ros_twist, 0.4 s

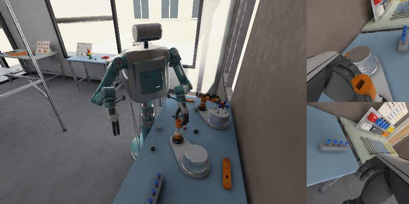R 450 -395 253, 0 0 -100, 98 -20 0, 59, tips 15 10 124, 21 84 125, 4 84 126. L 508 19 190, 4 -32 -95, -99 -10 -1, 43, tips 16 -16 124, 21 -74 125, 4 -74 125. Base. Camera 1154 -484 852, -77 37 -53, 45 89 -3

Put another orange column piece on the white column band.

right_twist: {linear: {x: 0.000, y: 0.000, z: 0.000}, angular: {x: 0.00, y: 0.00, z: 0.00}}
right_gripper: {position: 0.059}
right_thumb: {thumb_x: 0.000, thumb_y: 0.000, thumb_z: 0.000}
right_index: {index_x: 0.000, index_y: 0.000, index_z: 0.000}
right_middle: {middle_x: 0.000, middle_y: 0.000, middle_z: 0.000}
left_twist: {linear: {x: 0.001, y: 0.000, z: -0.106}, angular: {x: 0.00, y: 0.00, z: 0.00}}
left_gripper: {position: 0.029}
left_thumb: {thumb_x: 0.000, thumb_y: 0.000, thumb_z: 0.000}
left_index: {index_x: 0.000, index_y: 0.000, index_z: 0.000}
left_middle: {middle_x: 0.000, middle_y: 0.000, middle_z: 0.000}
cmd_vel: {linear: {x: 0.000, y: 0.000}, angular: {z: 0.000}}
